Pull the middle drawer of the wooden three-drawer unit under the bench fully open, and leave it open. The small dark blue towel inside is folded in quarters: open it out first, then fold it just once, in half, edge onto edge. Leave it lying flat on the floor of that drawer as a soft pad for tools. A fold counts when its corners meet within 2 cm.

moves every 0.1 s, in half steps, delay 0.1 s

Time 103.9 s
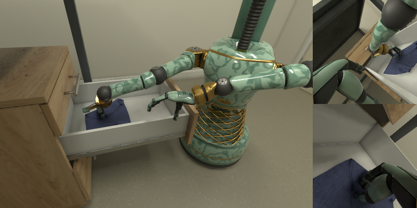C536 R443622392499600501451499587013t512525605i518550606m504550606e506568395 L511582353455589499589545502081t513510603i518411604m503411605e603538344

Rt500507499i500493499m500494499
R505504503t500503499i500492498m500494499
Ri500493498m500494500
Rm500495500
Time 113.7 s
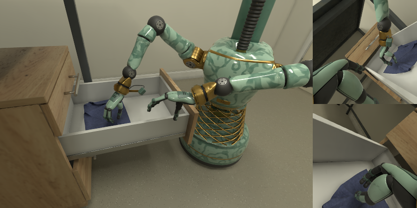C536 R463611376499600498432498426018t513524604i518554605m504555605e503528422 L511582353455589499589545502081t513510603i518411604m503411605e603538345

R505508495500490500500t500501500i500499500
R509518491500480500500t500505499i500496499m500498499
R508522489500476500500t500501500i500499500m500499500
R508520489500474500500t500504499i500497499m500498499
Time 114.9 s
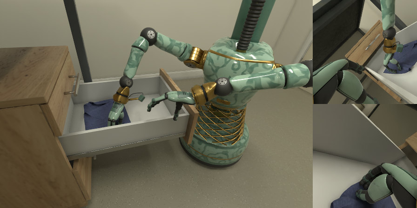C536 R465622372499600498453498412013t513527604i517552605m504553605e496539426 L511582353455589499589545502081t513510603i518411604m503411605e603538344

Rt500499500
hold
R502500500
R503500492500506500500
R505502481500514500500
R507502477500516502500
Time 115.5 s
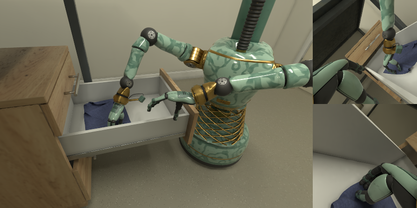C536 R465622371499600498449498414014t513526604i517552605m504552605e496539424 L511582353455589499589545502081t513510603i518411604m503411605e603538344

R507502477500516500500
R503502475500516500500i501501500
R501502476500516500500i501502500
R501502476500516500500
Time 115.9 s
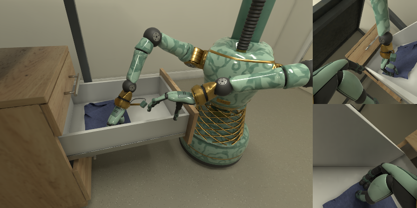C536 R466622365499600499439498421014t512526604i518551605m504552605e500537415 L511582353455589499589545502081t513510603i518411604m503411605e603538345

R499502476500514500500i500502500
R497502478500514500500
R497502482500512500500
R498502488
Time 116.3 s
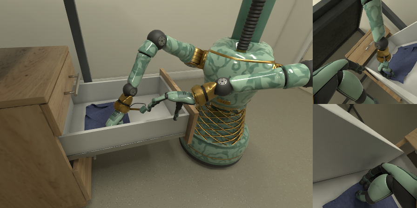C536 R465622360499600499431499428014t512526604i518553605m504552605e504537406 L511582353455589499589545502081t513510603i518411604m503411605e603538345

hold
Rm499501501
R502502502i500501501
R500496502t501496501i500506501m500506501
R499480506500504500500t501494500i500507500m500508500
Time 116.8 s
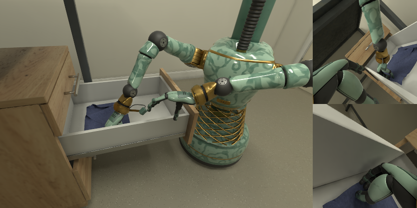C536 R465622359499600499430499429015t512526604i518553605m503552605e505538404 L511582353455589499589545502081t513510603i518411604m503411605e603538345

R496464515500510502500t501495500i500505500
R489468524500530502500t500498500i500501500m500502500
R482480533500552500500i500499500m500499500
R479486537500562500500
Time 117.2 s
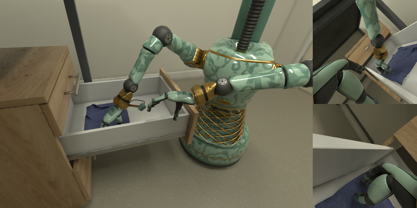C536 R463616363499600499419499442026t513521605i518559606m503559606e509533403 L511582353455589499589545502081t513510603i518411604m503411605e603538345

R479488537500564502500
R479488537500566502500
R477488536500566502500
R478492533500564502500
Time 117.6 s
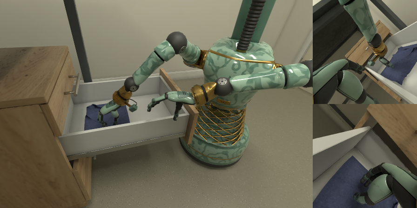C536 R458614371499600500401499488025t513521605i518558605m503558605e521535390 L511582353455589499589545502081t513510603i518411604m503411605e603538345

R480496533500564502500
R480500533500564502500
R480502533500564502500
R481504535500564500500
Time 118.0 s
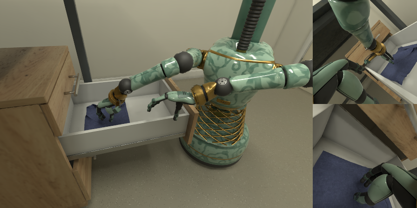C536 R453613378498600501407498537025t513521605i518558605m503558605e527548381 L511582353455589499589545502081t513510603i518411604m503411605e603538345

R483504535500562500500
R484502531502556500500
R486502526500550500500
R489502524500542502500
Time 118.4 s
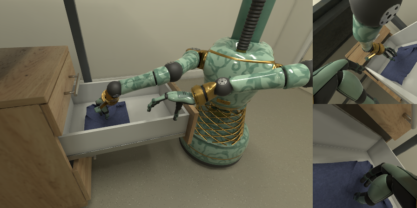C536 R448614385499600502432498574025t513521605i518558605m503558605e519558383 L511582353455589499589545502081t513510603i518411604m503411605e603538345

R492500517500534502500
R495500511500518500500
R501500506
hold
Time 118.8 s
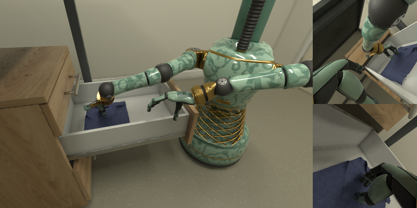C536 R446615388499600502449498586025t513521605i518558605m503558605e511562389 L511582353455589499589545502081t513510603i518411604m503411605e603538345

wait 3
R504498501
hold
hold
R500502502500488500500
R498506500500476500500
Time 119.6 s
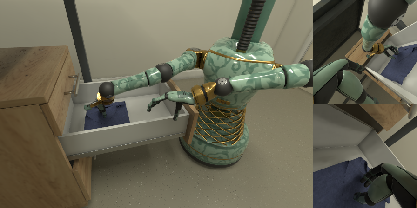C536 R447615388499600502448498586025t513521605i518558605m503558605e511562389 L511582353455589499589545502081t513510603i518411604m503411605e603538345

R496508501498472502500
R494510501498472502500
R496510499500474500500
R498512500500478500500
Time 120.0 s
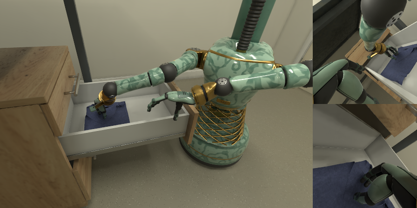C536 R445617388498600501432498574025t513521605i518558605m503558605e515560386 L511582353455589499589545502081t513510603i518411604m503411605e603538345

R500516500498486500500
R500518500
R502516502
R502512502
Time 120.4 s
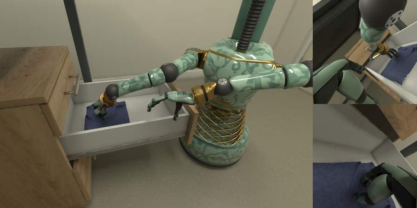C536 R444620387499600501425498566025t513521605i518558605m503558605e516561385 L511582353455589499589545502081t513510603i518411604m503411605e603538345

hold
R502502502
hold
hold
Rt500506500i500494500m500494500
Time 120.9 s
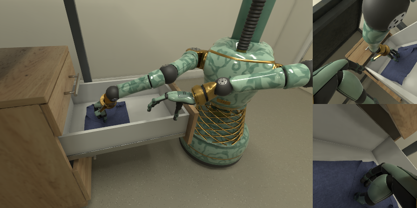C536 R445622387498600500425499566025t513521605i518558605m503558605e515562386 L511582353455589499589545502081t513510603i518411604m503411605e603538345

hold
Ri500494500m500494500
Rt500506500i500494500m500494500
Rt500506500i500494500m500494500
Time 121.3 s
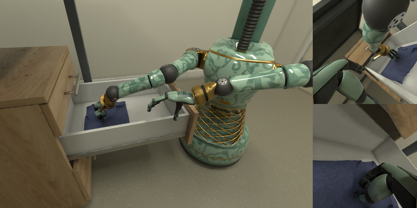C536 R445622387499600500425499566015t513525605i518552606m503552606e515562386 L511582353455589499589545502081t513510603i518411604m503411605e603538345

Rt500507500i500494500m500494500
Rt500508499i500493499m500494499
Rt500508499i500493499m500494499
Rt500508499i500494499m500494499
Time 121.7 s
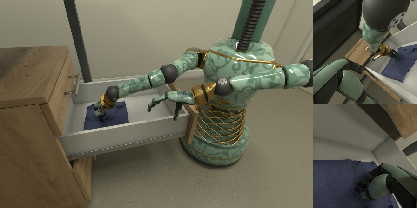C536 R445622387499600500425499566002t512530605i518545606m503545605e515562386 L511582353455589499589545502081t513510603i518411604m503411605e603538345

Rt500507499i500495499m500495500
Rt500504499i499496499
Rt501510497i499495498m501498499
Rt501516495i498492497m501496498
Rt502519494i499489496m501495498
hold
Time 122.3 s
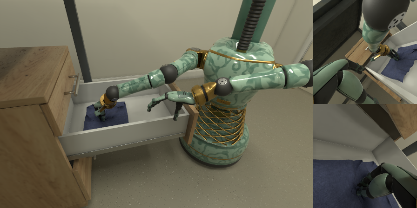C536 R444622387498600500425499566000t512532606i518543606m503541606e515562386 L511582353455589499589545502081t513510603i518411604m503411605e603538345

Rm500495497
Rt502519494m500494497
hold
hold
Ri495490496
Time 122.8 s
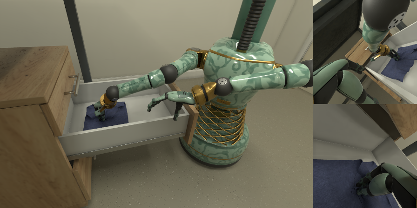C536 R445622387498600500425499566000t512533606i521542605m503541606e515562386 L511582353455589499589545502081t513510603i518411604m503411605e603538345

hold
Rt502518494
Ri499488495
hold
R502498502
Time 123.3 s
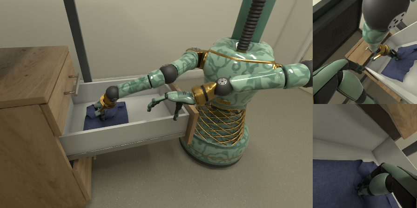C536 R444622387498600500425499566000t511533606i519543606m503541606e515562386 L511582353455589499589545502081t513510603i518411604m503411605e603538345

R502492502i495491496
R503482504
R503470506
R505466507i497490496
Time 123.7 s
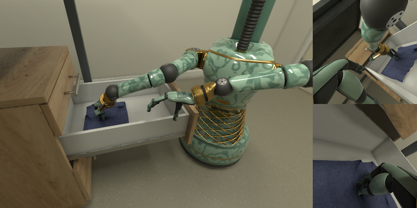C536 R444620387499600500425499566000t511534606i520541605m502541606e516560385 L511583353455589499589545502081t513510603i518411604m503411605e603538345

R505468507
R503474508
R503482506t503518494
R503488504
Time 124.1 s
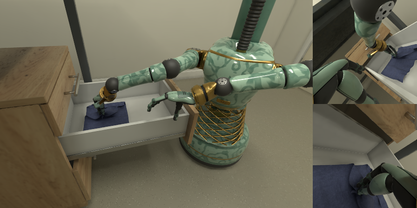C536 R445614389498600501425498566000t511534606i520541605m502542606e517556385 L511582353455589499589545502081t513510603i518411604m503411605e603538345

hold
Rt503519494i496489496m502492497
hold
Rm501492496
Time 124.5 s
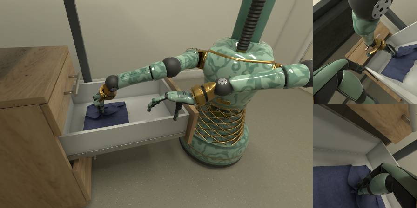C536 R445612389498600501425498566000t511534606i520541605m503542607e517555385 L511582353455589499589545502081t513510603i518411604m503411605e603538345

hold
R504498501500498500500
R507488507500490498500
R510478513497480496500
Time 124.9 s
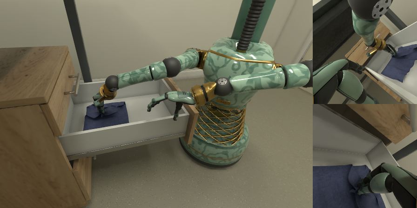C536 R445612389499600501424498565000t511535606i519542605m503542607e517554385 L511582353455589499589545502081t513510603i518411604m503411605e603538345

R515470518497470494500e510458503
R517468522497466492500e510448511
R517466522497466492500e503440522
R519466522497466492500e499436533
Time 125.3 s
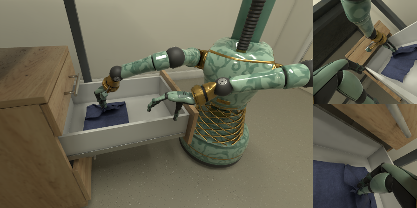C536 R448606393503600499413503548000t511535606i519542605m503542607e520544386 L511582353455589499589545502081t513510603i518411604m503411605e603538345

R519470522499466492500
R519472522499466492500
R523476523497464492500
R525480523497464490500
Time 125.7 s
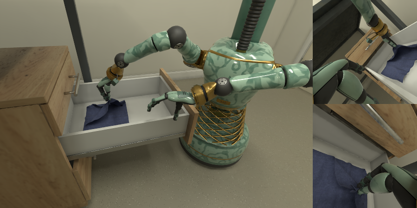C536 R452599397509600498403509524000t510535606i519542605m503543607e520529395 L511582353455589499589545502081t513510603i518411604m503411605e603538345

R527486522499466490500
R530490524499466490500
R530490524499466490500
R530490524499466490500
